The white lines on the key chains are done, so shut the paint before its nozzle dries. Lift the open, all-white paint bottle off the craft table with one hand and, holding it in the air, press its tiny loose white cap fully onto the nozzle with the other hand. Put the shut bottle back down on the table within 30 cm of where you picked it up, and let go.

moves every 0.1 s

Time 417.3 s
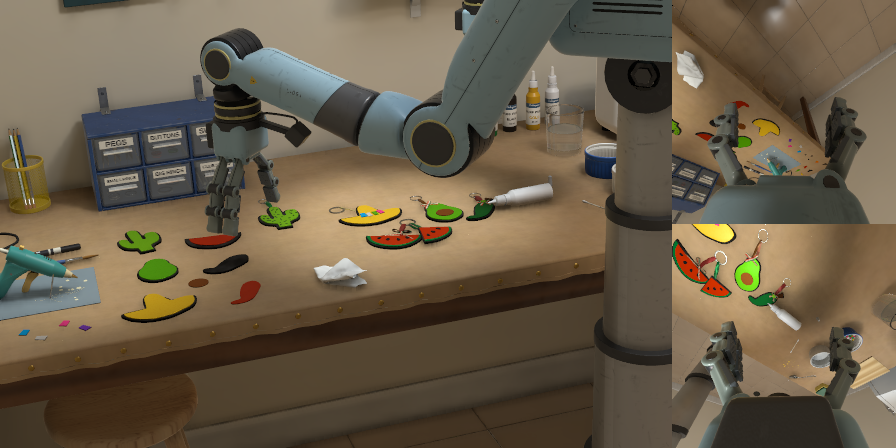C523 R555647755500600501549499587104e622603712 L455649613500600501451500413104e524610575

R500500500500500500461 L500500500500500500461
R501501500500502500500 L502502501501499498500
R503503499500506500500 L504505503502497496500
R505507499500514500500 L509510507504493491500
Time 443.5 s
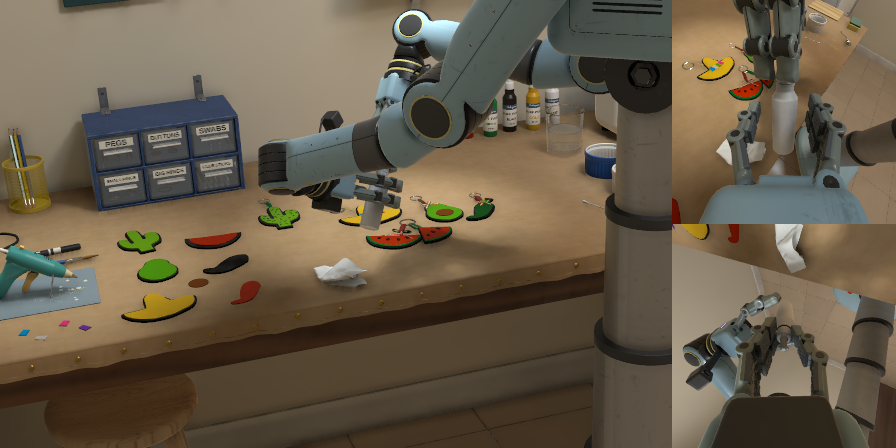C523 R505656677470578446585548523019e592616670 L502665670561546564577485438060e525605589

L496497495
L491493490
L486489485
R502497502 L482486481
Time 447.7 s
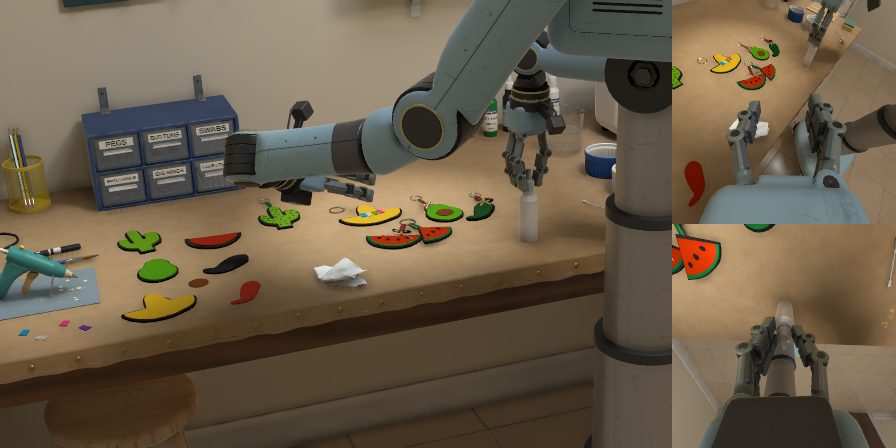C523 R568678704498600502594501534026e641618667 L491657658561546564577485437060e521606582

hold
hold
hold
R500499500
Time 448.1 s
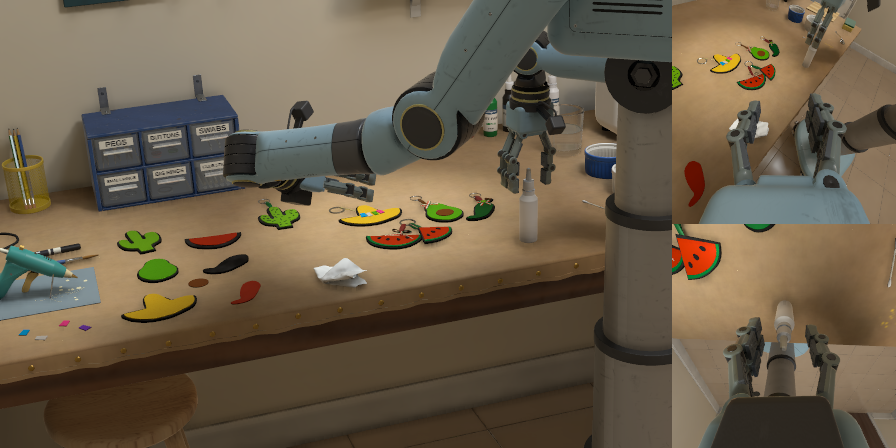C523 R568678704498600502594501534056e641618667 L491657658561546564577485437060e521606582

R500494500
R500488500
R502477498
R504467497
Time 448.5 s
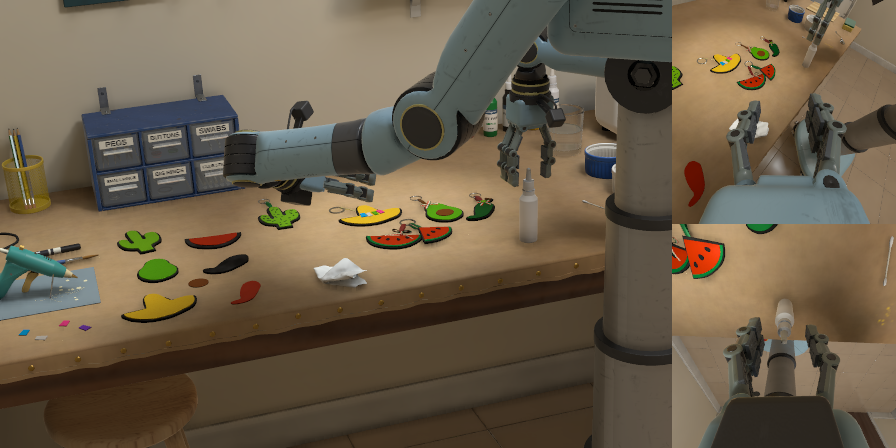C523 R568673704498600502594502534056e641618668 L491657658561546564577485437060e521606582

R510462492
R516463486
R518471484
R515480486
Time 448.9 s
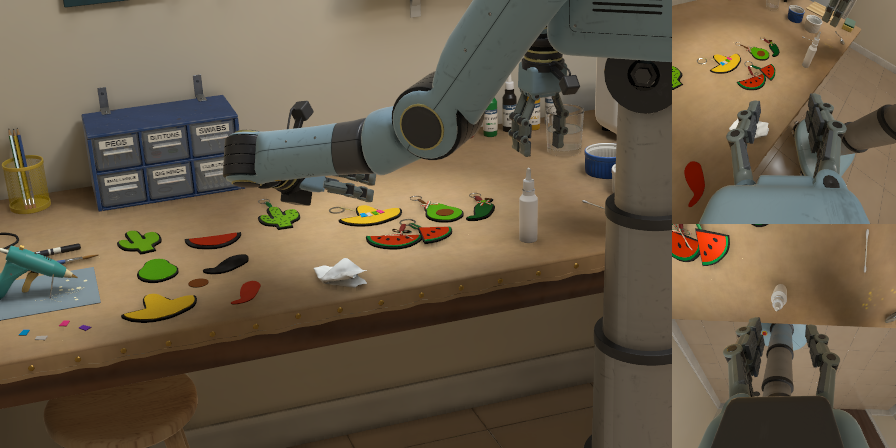C523 R573659700497600503594502534056e648616669 L491657658561546564577485437060e521606582

R509490492
hold
hold
hold
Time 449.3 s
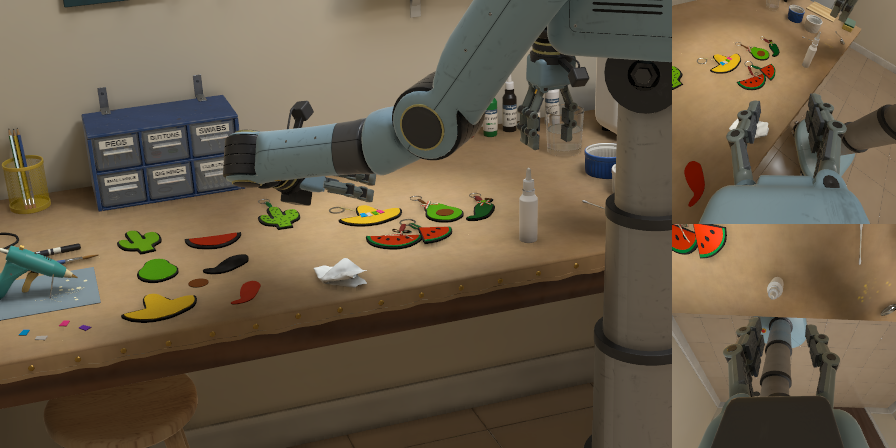C523 R575656698497600502594502534056e650615668 L491657658561546564577485437060e521606582

hold
hold
hold
hold
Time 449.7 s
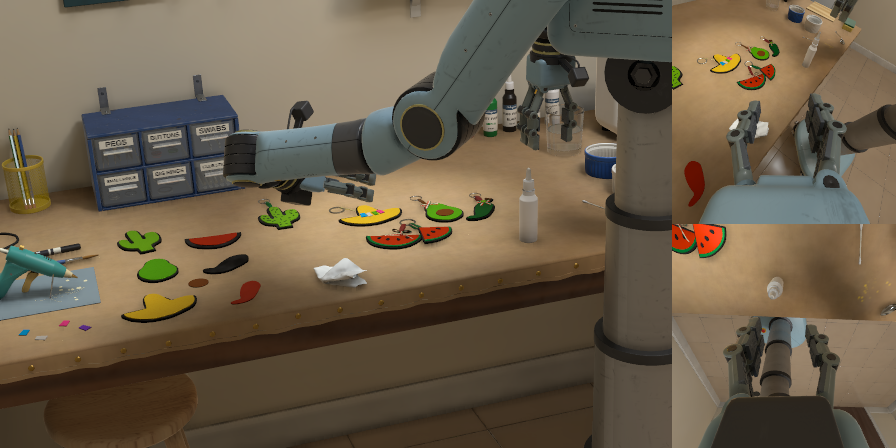C523 R575656698498600502594501534056e650615668 L491657658561546564577485437060e521606582

hold
hold
hold
hold
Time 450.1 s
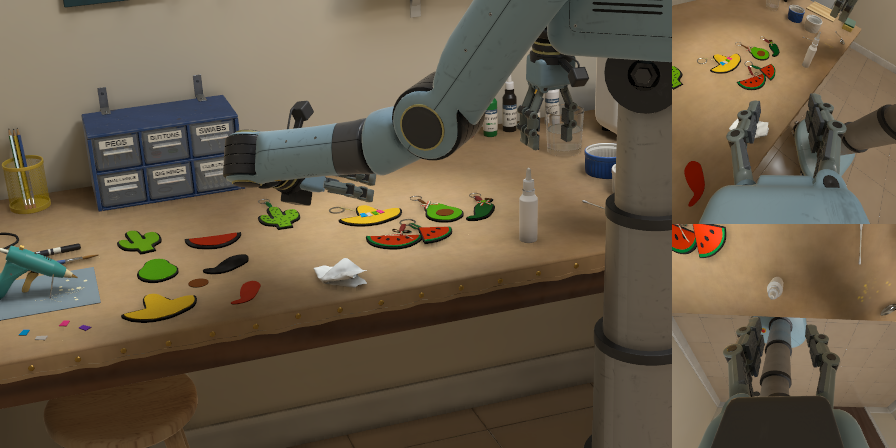C523 R575656698498600502594501534056e650615668 L491657658561546564577485437060e521606582

done
